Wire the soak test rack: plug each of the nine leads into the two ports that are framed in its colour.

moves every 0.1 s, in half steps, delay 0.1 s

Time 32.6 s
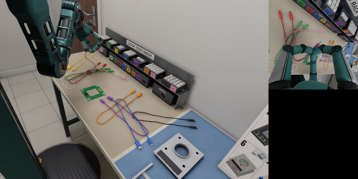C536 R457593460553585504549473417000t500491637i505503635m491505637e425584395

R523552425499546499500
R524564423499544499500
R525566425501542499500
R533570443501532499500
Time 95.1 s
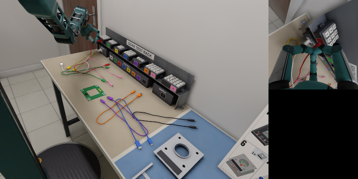C536 R444609536552578534582464456000t500491637i506503635m491505637e426567444

hold
R500500500
R497500497
Rt500508495i493496494m509495492
Rt500506496i494497496m508495494
R501498501
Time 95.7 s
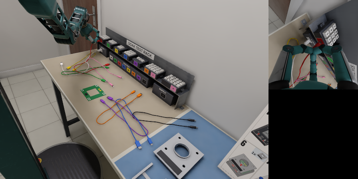C536 R444609536552578534582464456000t500491637i506503635m491505637e426568444

R504498504
R509498508
R514498511t500507495i493496495
R517496514t500508495i492496494m510495492
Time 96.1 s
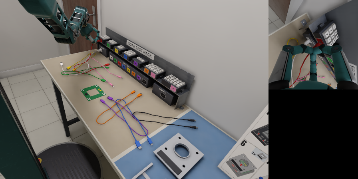C536 R444609537552578534582464457000t500491637i505503635m491505637e426567445

R522496515t500509494i492495493m511494491
R526498516i491495493
R529498519
R530498518
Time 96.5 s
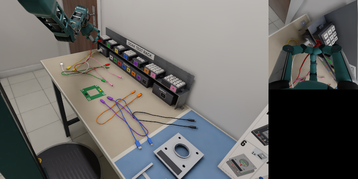C536 R445609538552579533583464457001t500491637i505503635m491505636e427566446

R527500515
R516504507
R507506501
R501506496
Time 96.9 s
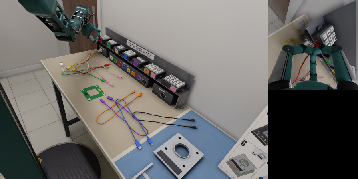C536 R446608538552579534583464457001t500491636i505503635m491505636e427565446

R497504494
R497502494
Rt500508495i493496494m510494492
R497500497t500507496i494497496m508495494
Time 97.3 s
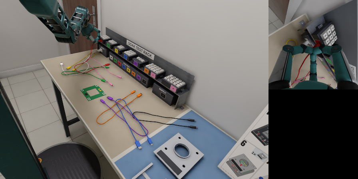C536 R446609537552578534582464456000t500491637i505503635m491505637e426567445

R496500499t500507495i493496495m509495493
Ri493496494m510494492
R494500497t500504496i496498496m506497494
R493500496t500497498i503502499m499500497
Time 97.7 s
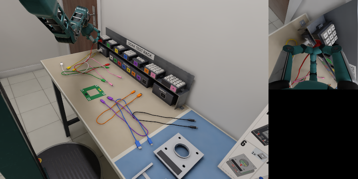C536 R445609537553578534582464456000t500491637i505503636m491505637e426567445

R491500492t500493499i508505500m495503499
R489498492t500492501i508505502m493504501
R486496489t500495501
R481490485m498501501
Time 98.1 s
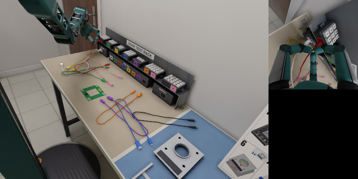C536 R444609536552578534582464456012t500485636i512507635m488507636e425568444

R470478474
R461468468
R471476478
hold
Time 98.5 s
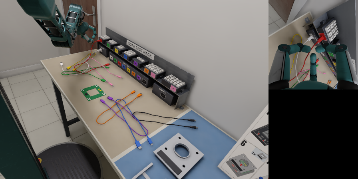C536 R437605531552578534583464457016t500483636i514508637m486508637e423571440

R500500500
hold
R503500497499502501500
R514502480500510503500
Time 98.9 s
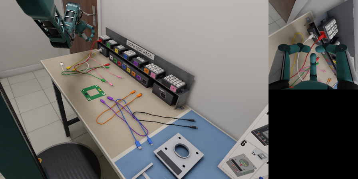C536 R436604530552578534582464456016t500483636i514508637m486508637e422571440

R527504460501518501500
R544506440501526501500
R554506427502534504500
R558516422502536504500
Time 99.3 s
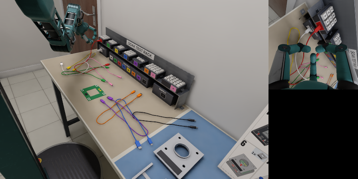C536 R442605522555579528577465446016t500483636i514508637m486508637e423575435

R555524422502536504500
R554528424500536503500
R554528427500536503500
R555528425500534503500
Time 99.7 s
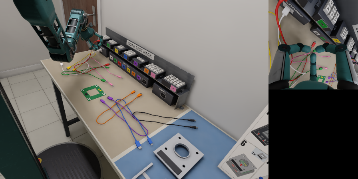C536 R454609505557581513561469427016t500483636i514508637m486508637e426582423

R555528425503534503500
R555530425503534503500
R555530425500536503500
R554530424500536503500
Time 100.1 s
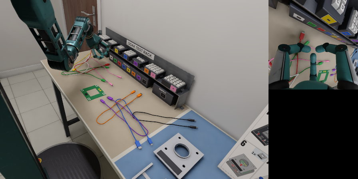C536 R466615488557582500541472413016t500483636i514508637m486508637e428586412

R554530427502534504500
R545534438500528503500
R534538453501522501500
R523536467500514500500
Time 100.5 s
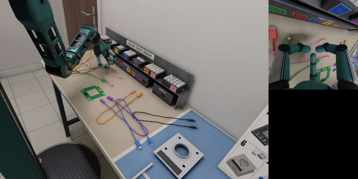C536 R477622472552584487520473406016t500483636i514508637m486508637e429588404

R515528478500508500500
R507514490500504500500
R501504499500502500500
hold
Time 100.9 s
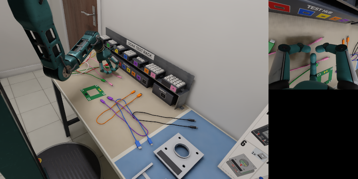C536 R480628467551584483512474404016t500483636i514508637m486508637e429589400

hold
R510504498
R521508495499500499500
R532510492498502496500
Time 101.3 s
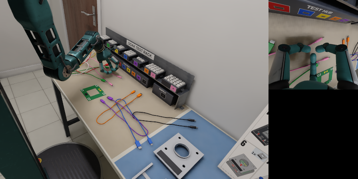C536 R481629467551584483512473404016t500483636i514508637m486508637e429589400

R538514492
R531518494500502497500
R520518497
R507516498
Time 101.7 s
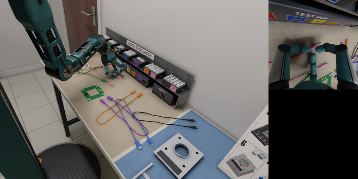C536 R488632465552583481510472404016t500483636i514508637m486508637e431589401

R500514500
hold
R500504500
hold
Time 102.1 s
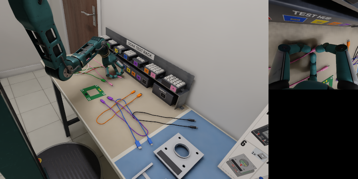C536 R489634465553583481510472404016t500483636i514508637m486508636e431589401

Rm499501500
Rt500503500i497499500m502499500
R500504500t500505500i496497500m504498500
R500506500t500505500i495497500
Rt500505500i495497500m504498500
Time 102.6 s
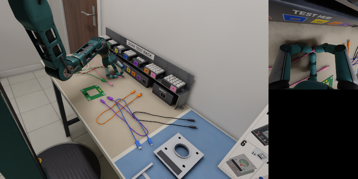C536 R489634465552583481510472404010t500487636i511506637m488507636e431589401

Rt500504500i495497499m504498500
Rt500504500i495497499m504498500
Rt500502498i497498498m503498497
Rt500505495i495497495m508496493
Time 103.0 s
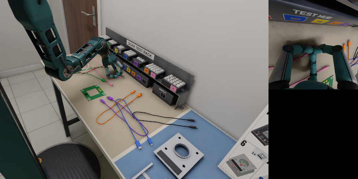C536 R489634465553583481510472404003t500490638i507504636m490506638e431588401

Rt500507493i492496494m511494490
Rt500508494i491495494m511494492
R501502501
R500496500
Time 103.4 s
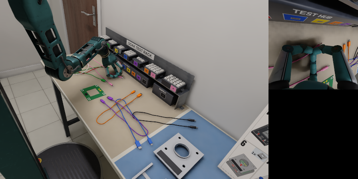C536 R489635465553583481510472404001t500490636i505503634m491505636e431589401

R497488497
R493480493t500507495i493496495m509495493
R491474492t500506496i494497496m507496495
R490478493
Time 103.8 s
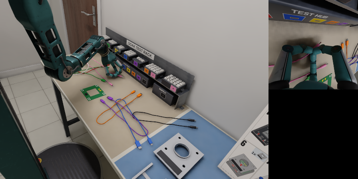C536 R488632464553583482510472404001t500490636i505503635m491505636e430589400

R491484495
hold
hold
hold
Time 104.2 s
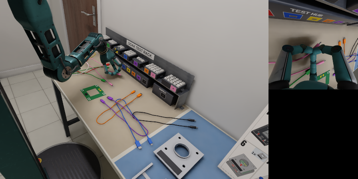C536 R487629463553583482510473404001t500490637i505503635m491505636e430589399

R490484496499486501500
R476468491500472503500
R466454487500462503500
R459446488500454503500m508495494
